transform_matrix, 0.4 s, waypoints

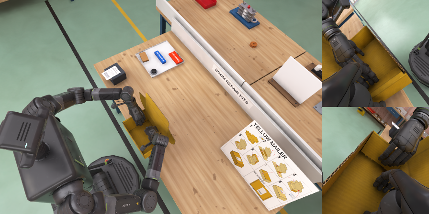R 427 2 817, 1 0 -100, 3 100 0, 57, tips 17 9 124, 21 81 125, 4 80 124, -13 82 122, -27 84 109. L 402 146 844, 0 10 -99, -2 99 10, 44, tips 15 -15 125, 21 -74 125, 4 -76 126, -12 -73 122, -27 -75 109. Base. Camera 243 -389 2060, 26 39 -89, 85 -53 1
right matrix: -0.999 0.034 0.010 0.427 0.034 0.999 0.002 0.002 -0.010 0.003 -1.000 0.817; gripper: 0.057; thumb: 0.017 0.009 0.124; index: 0.021 0.081 0.125; middle: 0.004 0.080 0.124; ring: -0.013 0.082 0.122; little: -0.027 0.084 0.109
left matrix: -1.000 -0.020 0.002 0.402 -0.019 0.994 0.103 0.146 -0.004 0.103 -0.995 0.844; gripper: 0.044; thumb: 0.015 -0.015 0.125; index: 0.021 -0.074 0.125; middle: 0.004 -0.076 0.126; ring: -0.012 -0.073 0.122; little: -0.027 -0.075 0.109
base: 0.000 0.000 0.000

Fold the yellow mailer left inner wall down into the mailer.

right matrix: -1.000 0.028 0.003 0.423 0.028 1.000 -0.001 -0.002 -0.004 -0.001 -1.000 0.799; gripper: 0.042; thumb: 0.015 0.016 0.124; index: 0.021 0.079 0.125; middle: 0.004 0.079 0.125; little: -0.027 0.085 0.109
left matrix: -1.000 0.007 -0.003 0.403 0.007 0.990 0.139 0.157 0.004 0.139 -0.990 0.831; gripper: 0.031; thumb: 0.015 -0.026 0.124; index: 0.021 -0.070 0.125; middle: 0.004 -0.071 0.125; ring: -0.012 -0.068 0.122; little: -0.027 -0.070 0.109
